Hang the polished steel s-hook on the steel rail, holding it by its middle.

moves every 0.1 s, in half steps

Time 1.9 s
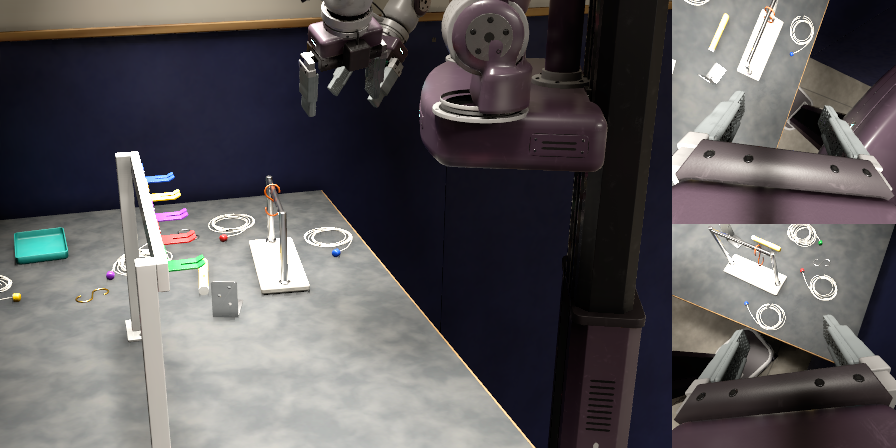C520 R510596686450574454428494569094e546487698 L504576588495590543590485542094e549469561

R500498497500500500470 L502500499
R486506493498502501500
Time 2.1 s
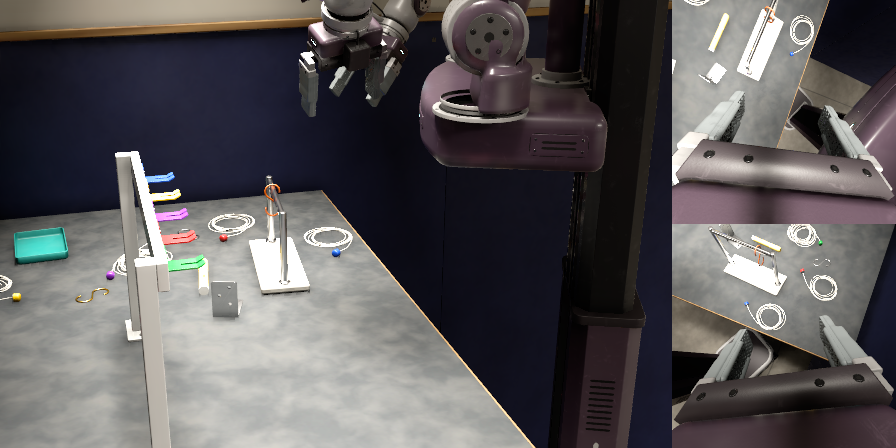C520 R510596686450573454428494569070e546487698 L504576588495590543590485542094e549469561

R465518488498508504500
R440532480497514505500 L499498498
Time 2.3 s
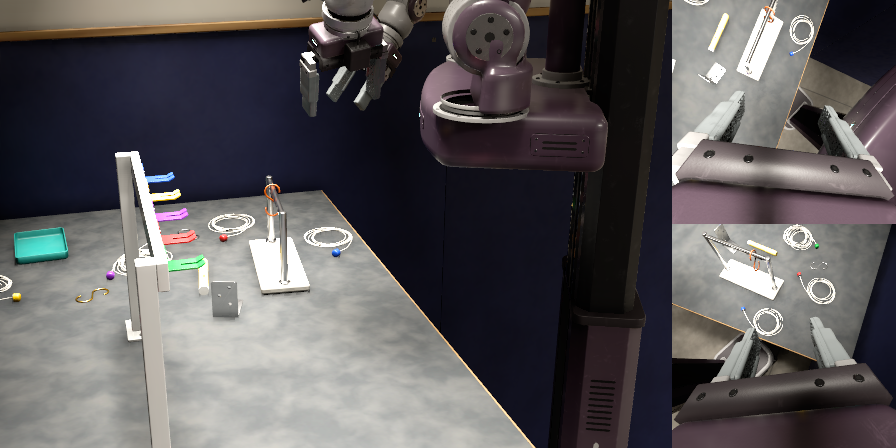C520 R505599685447572455431494572064e544489699 L505576588495590543590485542094e549469561

R421542473495518507500
R410548469494522508500
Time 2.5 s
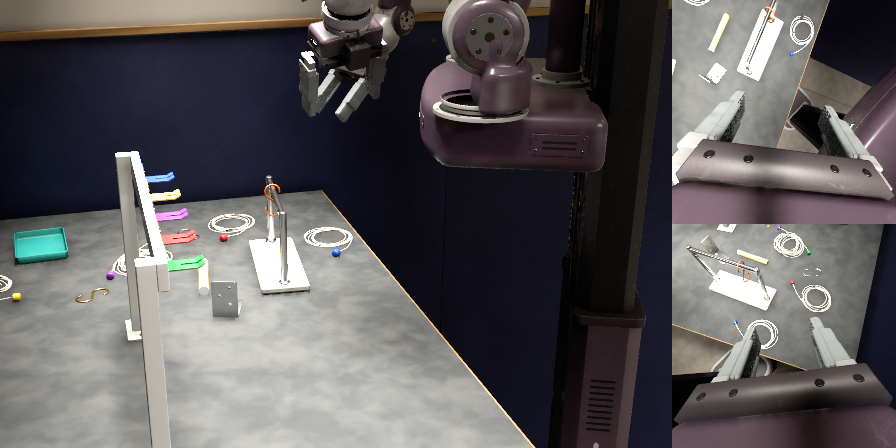C520 R496604682443570457436494576064e537494699 L504576588495590543590485542094e549469561

R407550469494524511500
R409550468494524511500
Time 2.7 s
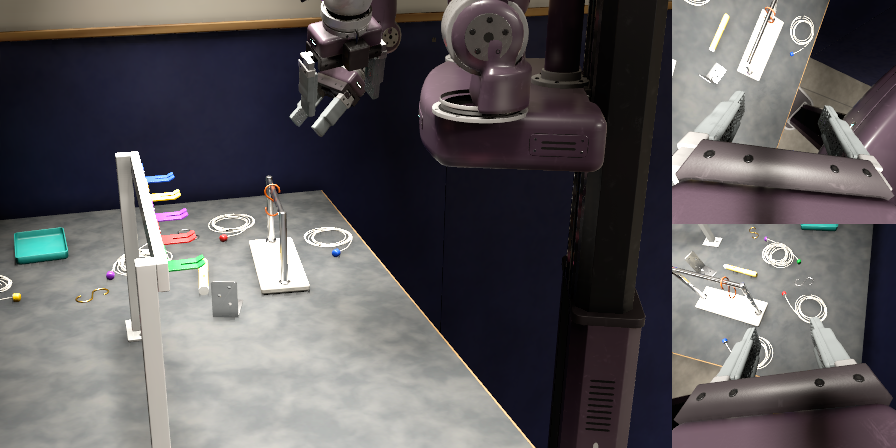C520 R485610678437567460443494582064e528501698 L504576588495590543590485542094e549469561

R410550469495524510500
R410550469495524510500
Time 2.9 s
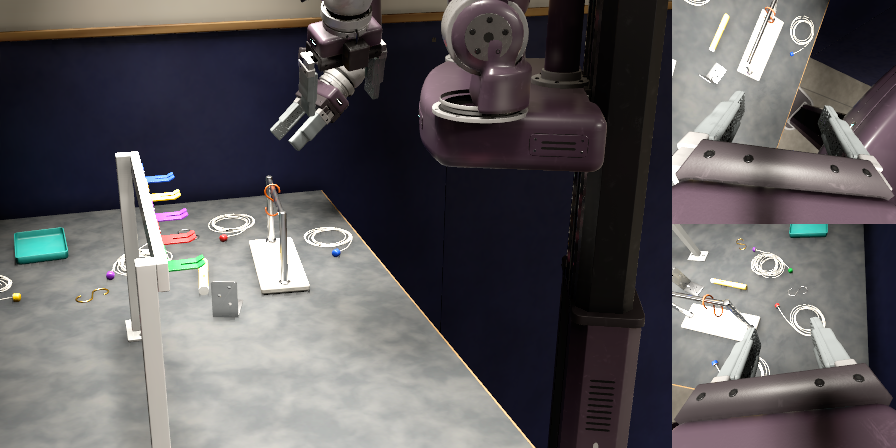C520 R475615675432564464450495586064e520508695 L504576588495590543590485542094e549469561

R410548469494524511500e440570449 Le500498500
R410550469494522511500e461574436 Le500498500
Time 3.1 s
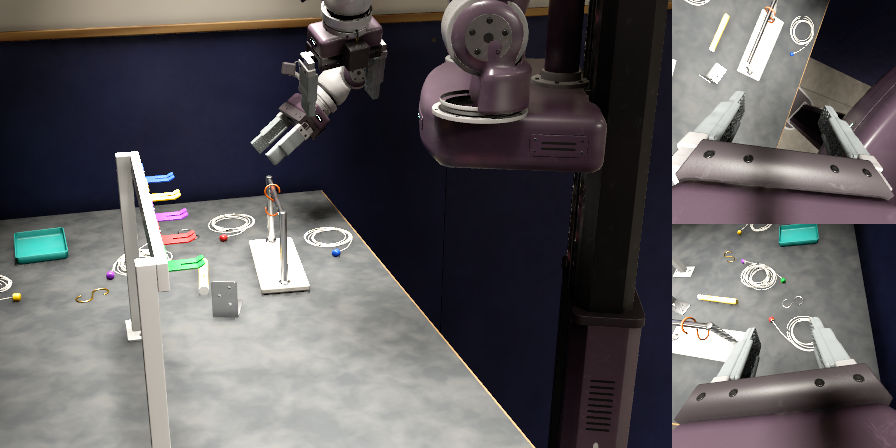C520 R465621672427561468457496590064e513516690 L504576588495590543590485542094e549469561

R413552470495522510500e472576431 Le500498500
R416554470495524510500
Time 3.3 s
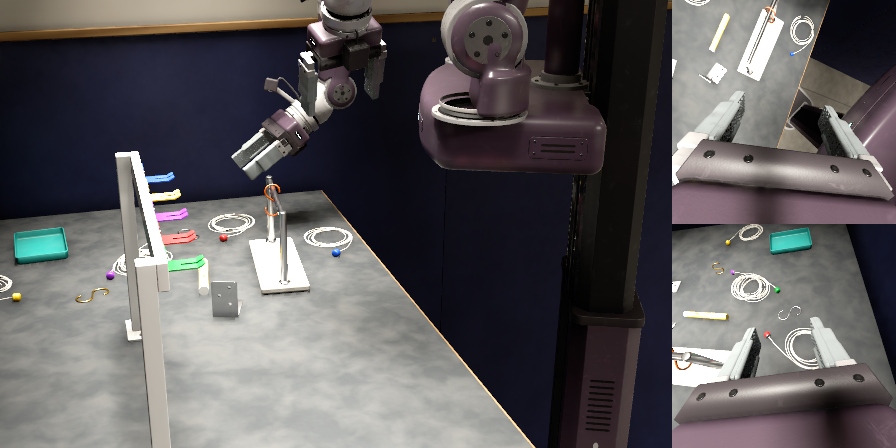C520 R455627669423558473464496593064e510524682 L504576588495590543590485542094e549469561

R420558472494524511500
R425564475494524511500
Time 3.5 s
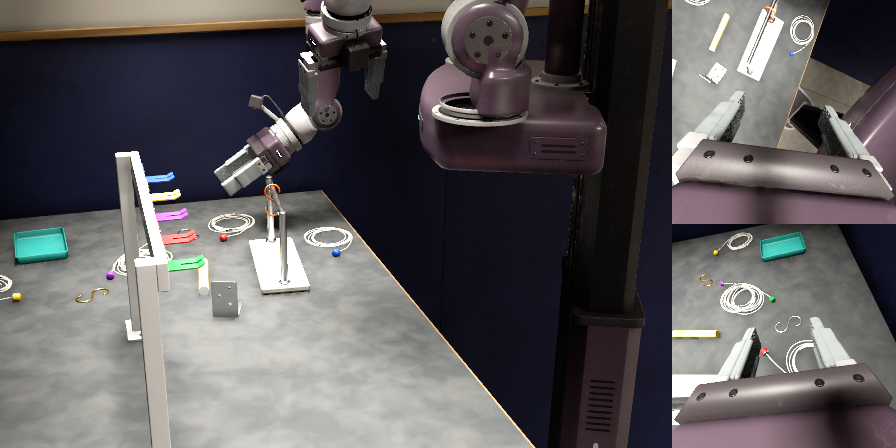C520 R446634666419554478473498596064e506533677 L504576588495590543590485542094e549469561

R431570478495524510500
R445564482495522510500
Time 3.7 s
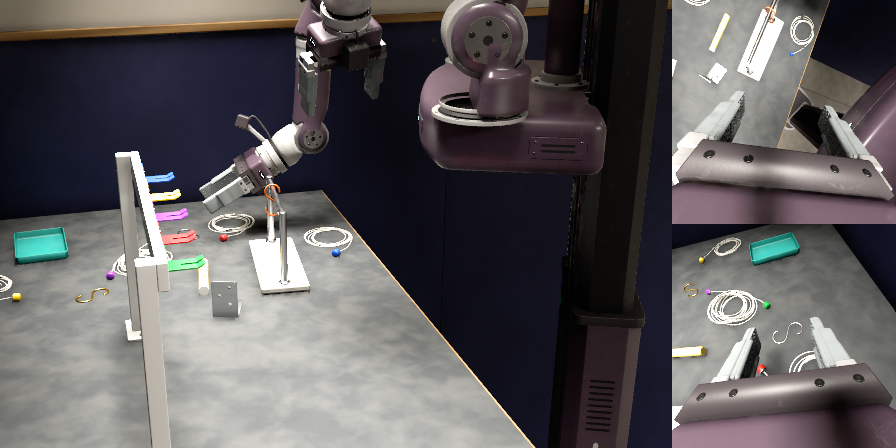C520 R439642664415551484480499598064e503543671 L504576588495590543590485542094e549469561

R463548487495516507500
R482528492498510504500
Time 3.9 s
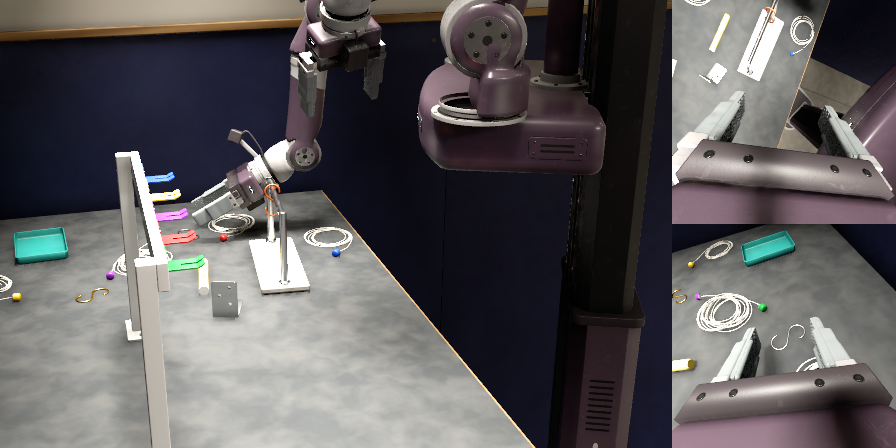C520 R435647663414549487485500599064e502551668 L504576588495590543590485542094e549469561

R495510497e545530482 Le498498501
hold
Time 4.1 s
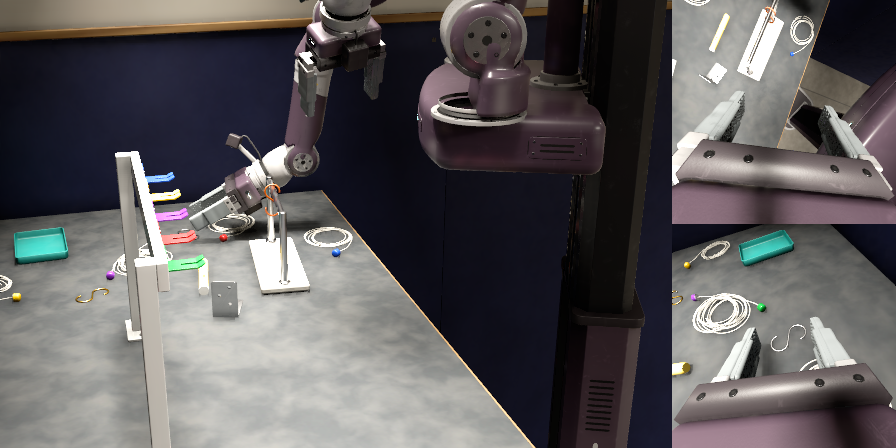C520 R434648663413548488486500599064e505554666 L504576588495590543590485542094e549469561

hold
hold
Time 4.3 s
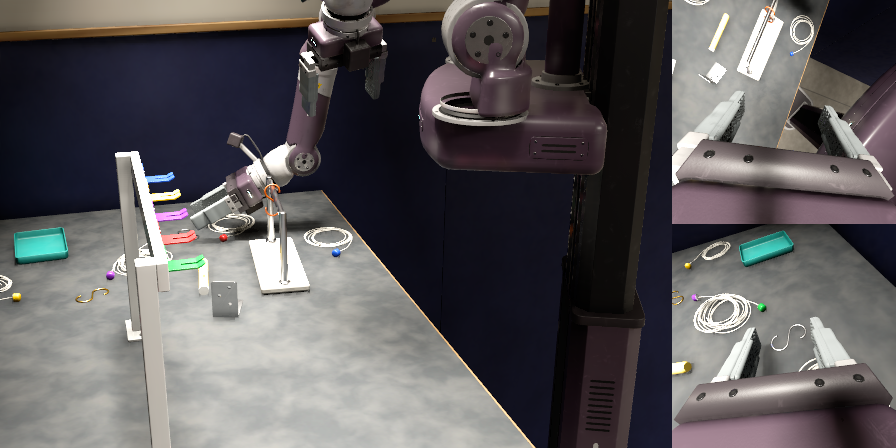C520 R435647662413548488487500599064e507555665 L504576588495590543590485542094e548469561

R500500500500500500460
R500502500500500500460
